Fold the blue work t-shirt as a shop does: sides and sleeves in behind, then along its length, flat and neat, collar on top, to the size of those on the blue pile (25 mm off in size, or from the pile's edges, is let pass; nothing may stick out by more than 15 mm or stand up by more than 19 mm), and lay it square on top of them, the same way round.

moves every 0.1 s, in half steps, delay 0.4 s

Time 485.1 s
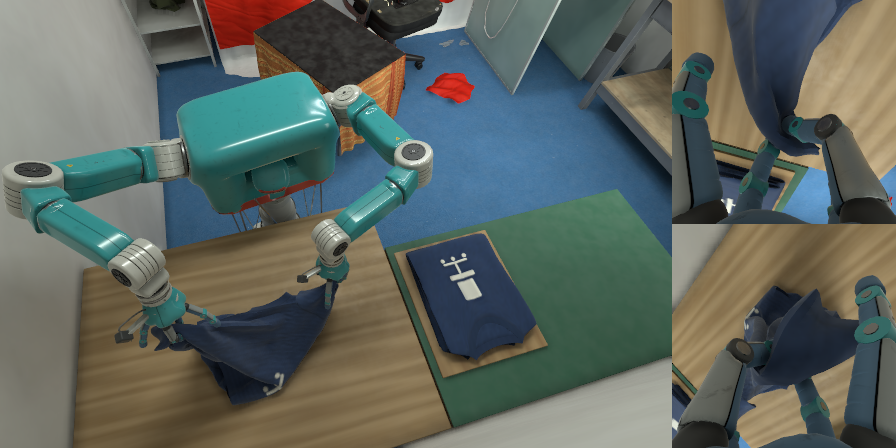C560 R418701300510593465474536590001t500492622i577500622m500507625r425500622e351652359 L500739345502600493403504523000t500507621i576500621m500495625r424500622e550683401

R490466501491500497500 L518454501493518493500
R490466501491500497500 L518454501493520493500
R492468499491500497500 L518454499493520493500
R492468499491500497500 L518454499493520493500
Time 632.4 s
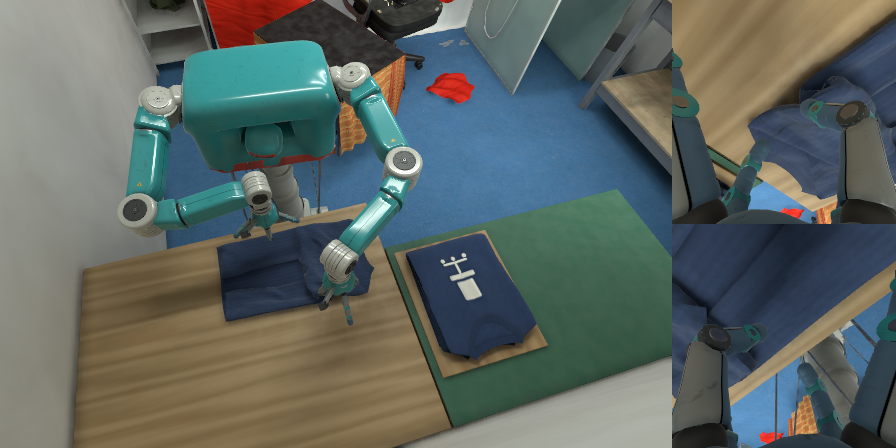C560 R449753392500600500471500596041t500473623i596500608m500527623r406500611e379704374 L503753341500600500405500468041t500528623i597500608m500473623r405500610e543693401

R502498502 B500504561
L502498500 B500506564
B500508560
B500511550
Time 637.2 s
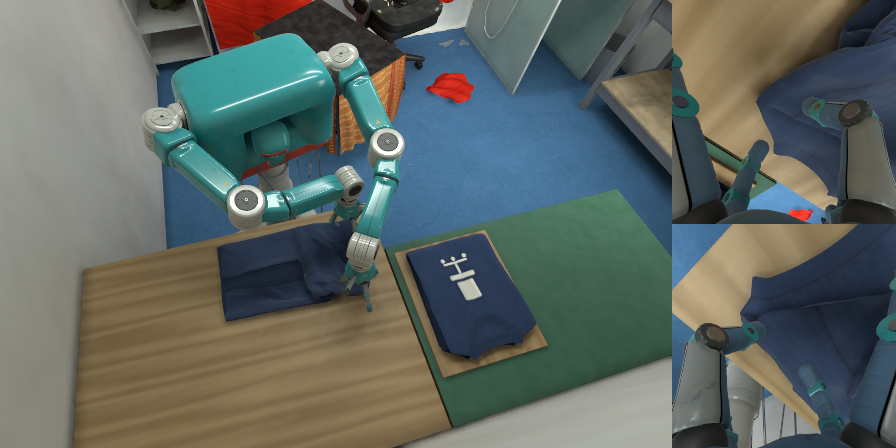C560 R510766407500600500408500460045t500471623i596500608m500529623r406500611e444703380 L518767355500600500404500472045t500529624i597500608m500471623r405500610e534700424

R498500502 L498500502
R501504504500498498500 L498504502
R501510508 L498508502500502500500
R501512508 L498512502
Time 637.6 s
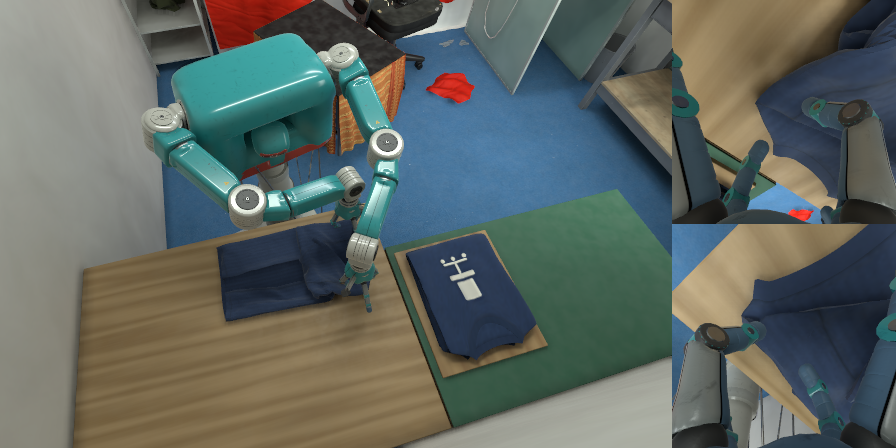C560 R510767407500600500409500459045t500471623i596500608m500529623r406500611e444703380 L518767355500600500404500471045t500529624i597500608m500471623r405500610e534700424

R501514508 L496514503
R503514510 L496516503
R503514510 L496516501
R501514508498500500500 L496514501498500500500
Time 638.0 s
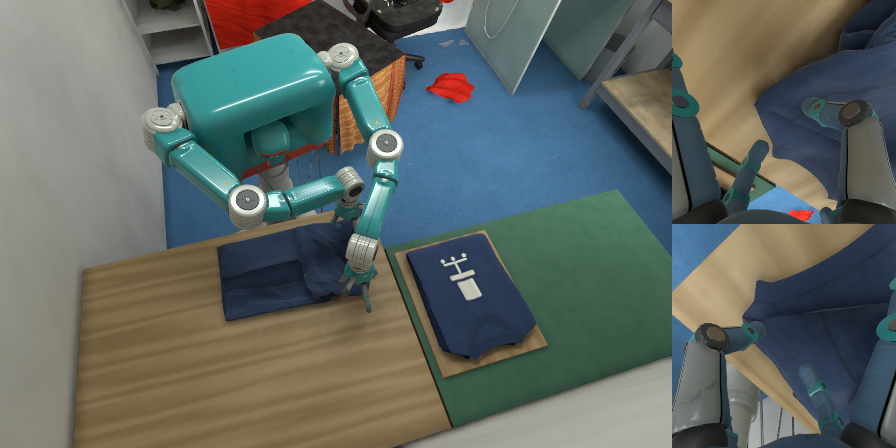C560 R510768408500600500409501459045t500471623i596500608m500529623r406500611e444704380 L518768355500600500404500472045t500529624i597500608m500471623r405500610e534701424

R501510506 L498508502
R501506506 L500504502
hold
hold
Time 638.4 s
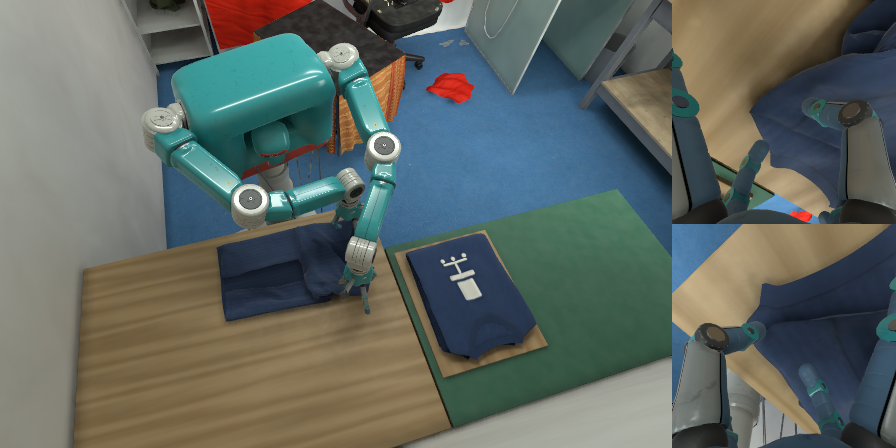C560 R511772410500600500409500459045t500471623i596500608m500529623r406500611e445706382 L517772355500600500404500472045t500529624i597500608m500471623r405500610e532703424

hold
R500498500 L500498502
R500506500 L498508502
R498516502 L498518500
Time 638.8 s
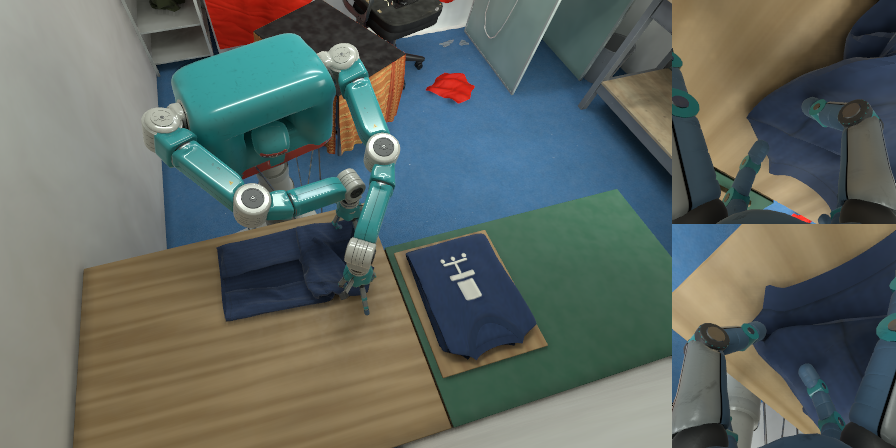C560 R511774410500600499409500459045t500471623i596500608m500529623r406500611e445707383 L517774355500600499404500472045t500529624i597500608m500471623r405500610e532704424

R498522502 L498520500
R498522500 L498520502
R500514500 L500514502
R500506502 L500506500
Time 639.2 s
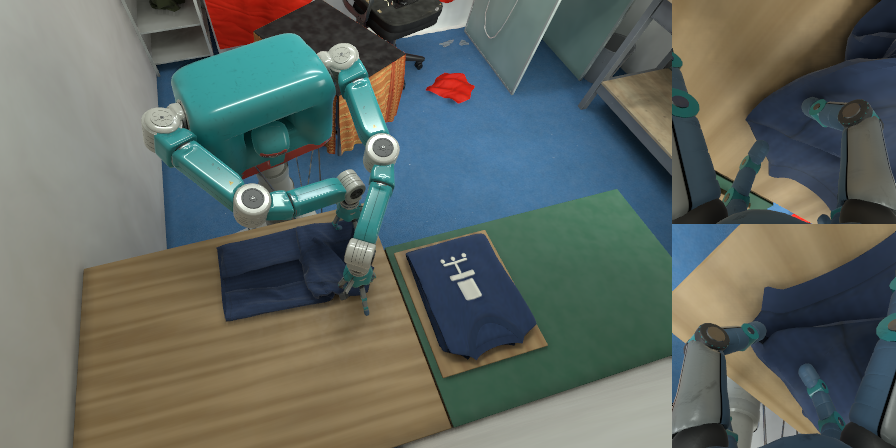C560 R511776410500600499409500459045t500471623i596500608m500529623r406500611e445708384 L517776355500600500404500472045t500529624i597500608m500471623r405500610e531705424

Rm500501501 L500506502
R500504500
R500502500 L502504502
hold
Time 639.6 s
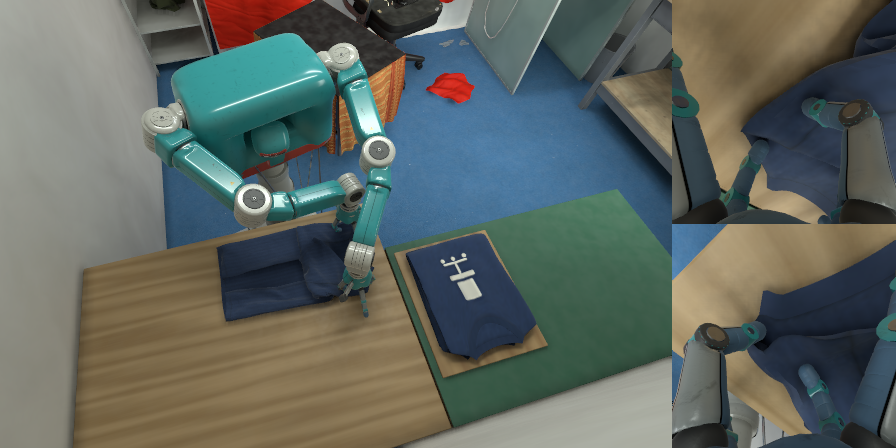C560 R511779410500600499409500459044t500471623i596500608m500529622r406500611e445709385 L517779355500600499404500472045t500529623i597500608m500471623r405500610e530707424

L500502502
Rm500501502
hold
hold
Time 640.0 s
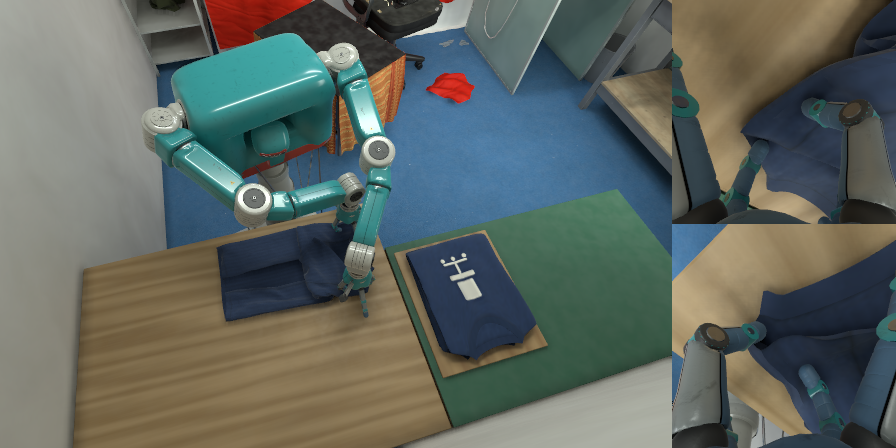C560 R511779410500600499409500459045t500471623i596500608m500529622r406500611e446709385 L517779355499600499404499472045t500529623i597500608m500471623r405500610e529707424

hold
Rt500504500m500497501r497500498 Lt500496500m500504500r498500498
R498502500t500505500m500495500 L498504500m500505500
R496502499t500505500 Lt500495500m500505500
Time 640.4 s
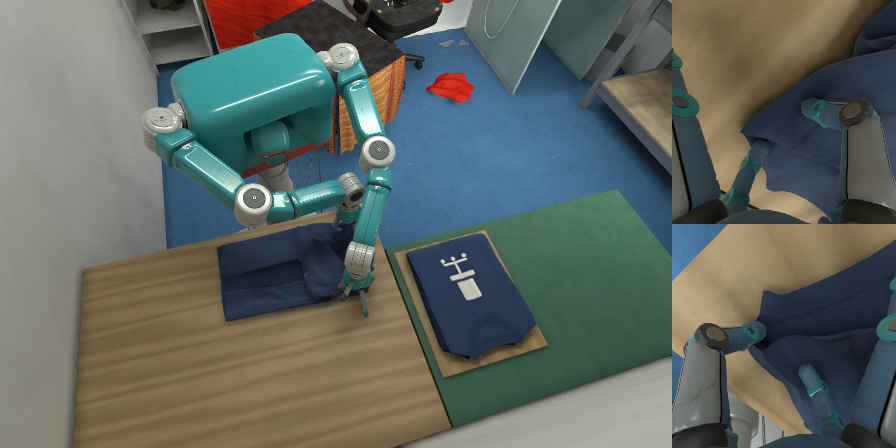C560 R511779410500600499409499459044t500471623i596500608m500529623r406500611e446709385 L517779355499600499404499472044t500529623i597500608m500471623r405500610e529707424

R496502499t500505500m500495500 L498502500t500496500m500505500
R496502499t500505500m500495500 L496502501t500496500m500505500
R494502499t500505500 L494502501t500496500m500505500
R494502499t500505500m500496501 L496504501t500496501m500505500
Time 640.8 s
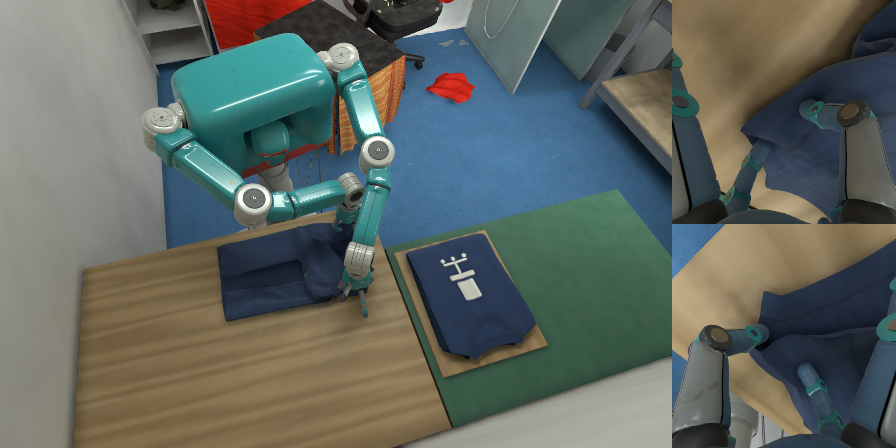C560 R511779410500600499409499459039t500474623i596500608m500527623r405500609e446709385 L516779355499600499404499472039t500526623i597500608m500474623r406500610e529707424

R494502499t500505500m500496501 L496504501t500497501m500506500
R494502499t500505500m500496501 L496502501t500496501m500506500
R494504499t500506500m500496501 L496504501t500496500m500506499
R494504499t500506500m500496501 L496504501t500495500m500507499
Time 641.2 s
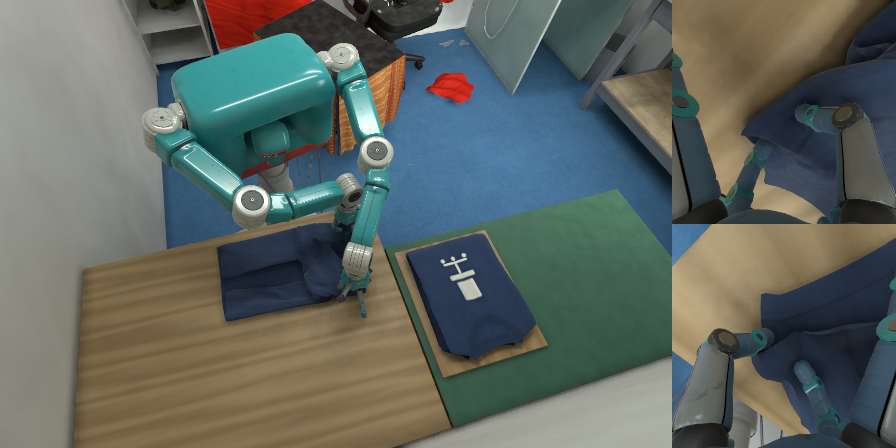C560 R510779410500600499409500459028t500480623i596500608m500522622r404500609e445709383 L515779354500600499404499472029t500521622i597500608m500478623r406500610e528707424

R494504499t500506499m500496500 L496504501t500495500m500506499
R494504499t500507499m500495500 L496502501m500506500
R493504497t500507499 L496502501t500496500m500506499
R494502499m500496500 L496504501t500496500m500506499
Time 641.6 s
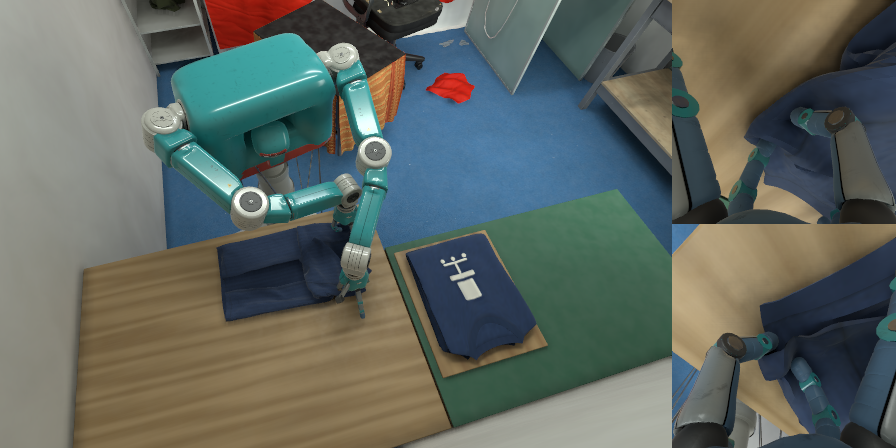C560 R509779409500600499409500459018t500485624i596500608m500517623r404500609e444709382 L514779354500600499404499472019t500517623i597500608m500484624r406500610e527707423

R494504499t500501499m500496500 L496504501t500495500m500507499
Rm500496500 Lt500501500m500505499
Rt500503499m500499500 Lt500488493i498500501m500521488r500500499
R498502500t500516492i498500502m500483490r502500502 Lt500476483i496500503m500536470r502500502
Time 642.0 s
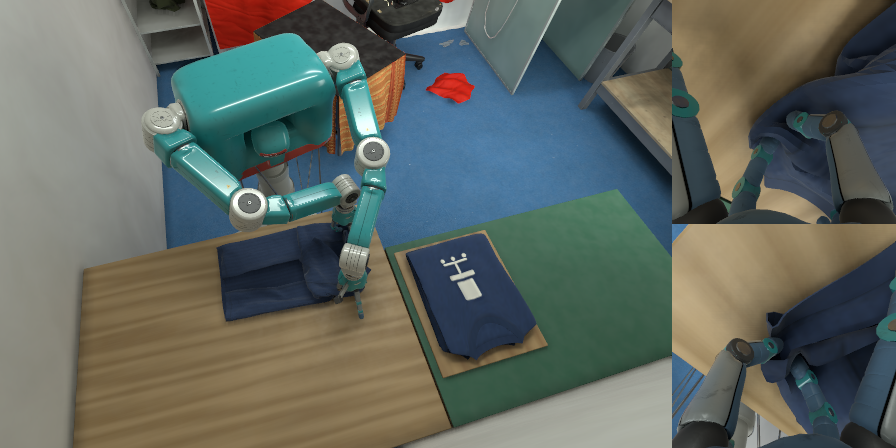C560 R508778409501600499409500459009t500490624i596500608m500513623r404500609e443709381 L513779354500600499404500472011t500512623i597500608m500488624r406500610e526707423

Rt500527481i496500503m500469475r505500504 L498502502t500470475i495500504m500540456r504500503
Rt500532472i495500504m500463461 Li495500504m500538459r505500504
Rt500530473i495500504m500464463r505500504 Li495500504r505500504
R498500502t500529474i495500504m500464464r505500504 Lt500473477i495500504r506500504
